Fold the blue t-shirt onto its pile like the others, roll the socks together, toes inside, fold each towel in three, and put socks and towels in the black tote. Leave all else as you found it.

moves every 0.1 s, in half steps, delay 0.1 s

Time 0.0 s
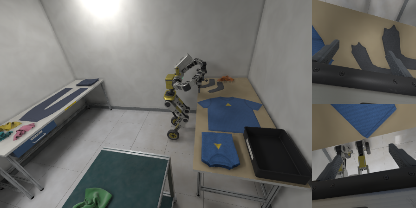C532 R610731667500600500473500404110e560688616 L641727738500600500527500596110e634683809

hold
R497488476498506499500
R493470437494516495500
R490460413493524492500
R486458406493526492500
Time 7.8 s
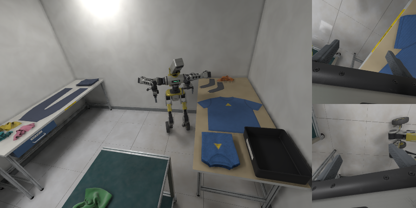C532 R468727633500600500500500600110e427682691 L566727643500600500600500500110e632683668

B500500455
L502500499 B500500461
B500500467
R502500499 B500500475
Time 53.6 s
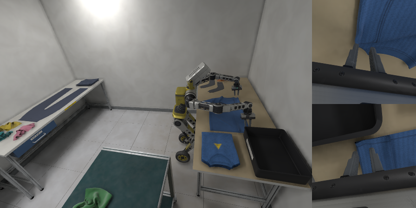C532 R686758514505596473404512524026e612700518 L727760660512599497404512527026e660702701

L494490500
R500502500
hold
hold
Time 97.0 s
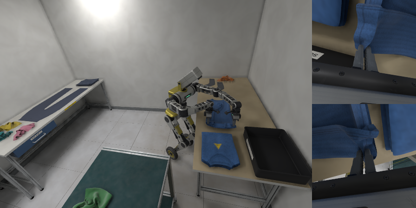C532 R598753533496599486473486405006e534695512 L654753516496599486527514595005e637702593

R498472492 L498472492
R499490498 L499490496496500501500
L499500498
hold
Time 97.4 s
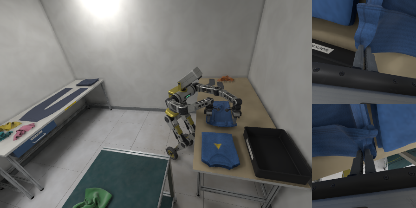C532 R598747531495598480473480406006e534691513 L653747513495598480527521594005e638700594

R500500500
hold
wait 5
R498474494492500502500 L498474494490500503500
R496446487487500504500 L496446487479500506500
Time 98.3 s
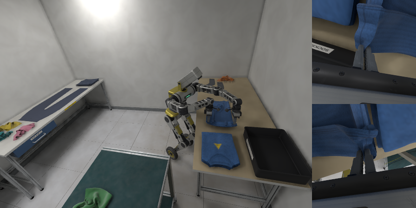C532 R598747531495598480473480406006e534691513 L653747513494598480527521594005e639700594

R496434487485500505500 L498434486475500508500
R493436485485500505500e500448521 L495436485475500508500
R495438485483500505500e498436528 L495438485475500508500
R496436487483500505500e497434532 L496434487473500508500
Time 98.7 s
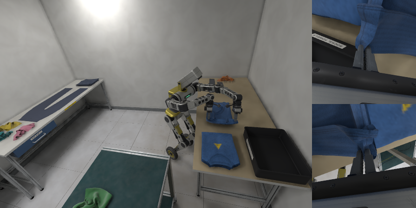C532 R597734528492595470474469409006e535683517 L652735510490593465525537590005e644695600

R496436487485500505500e497442532 L496434487473500508500
R496436487485500505500e496444535 L495436485475500508500
R496440489485500505500e497448537 L496440489478500505500
R496442493485500505490e500456534 L500444492480500504500
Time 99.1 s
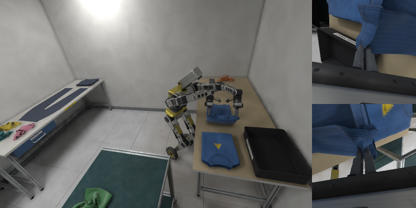C532 R596721525489590459475457413006e534669524 L651721508485584448523554581005e648692605

R496444495485500505500e500460535 L500444494481500506500
R498446494485500505500e500458540 L498444494481500506500
R498446494485500505500e499458544 L498444494481500506500
R498444494485500505500e499460544 L498444494481500506500
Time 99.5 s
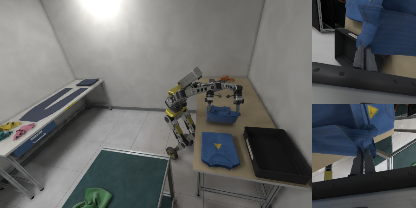C532 R595709523486585449477447418005e534660532 L651708506482575437520566573005e650689609

R498444492487500504500e499470538 L498446494483500505500
R498444494487500504500 L498446494483500505500
R498444494485500505500 L498444494481500506500
R499448496485500505500e503478530 L501446496483500505500
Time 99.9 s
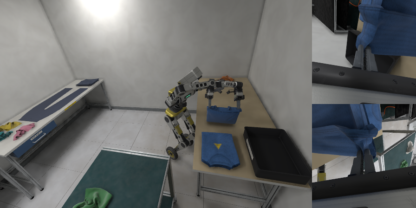C532 R595696522483579441479439424005e534653540 L651697505480566427518575563004e651688611

R499468498490500503500e501482525 L499466498489500504500
R499488498 L499490498
hold
hold
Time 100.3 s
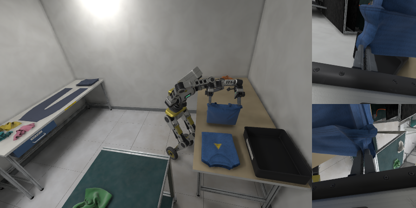C532 R595689522482574435480433429005e534650544 L650689504478559422516581557004e652687612

hold
hold
hold
hold
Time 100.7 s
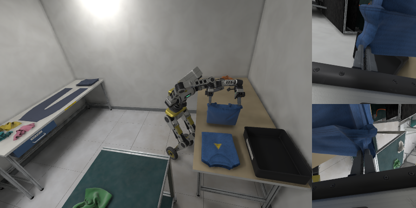C532 R595689521482574436480433429005e534650544 L651689504478559422516581557004e652687612

hold
hold
hold
hold
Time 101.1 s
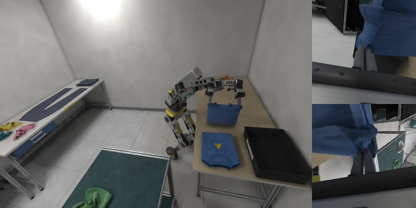C532 R595689521482574436480433428005e534650544 L651689504478559422516581557004e652687612

hold
R502520508 L502518508502500499500
R507538515502500499500 L505538515506500498500
R510546518504500499500 L508548519506500498500
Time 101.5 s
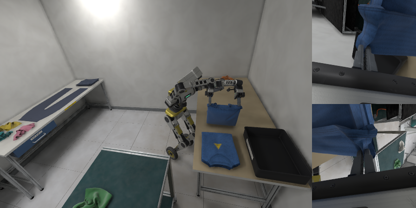C532 R595692522482574436480433428005e534651544 L651692505478560423516580558004e652687613

R508546519504500499500 L508546519506500498500e518510526
R506546519 L506546519506502498500e517510522
R506544521504500499500 L506542521506502498500
R511534528 L511534528
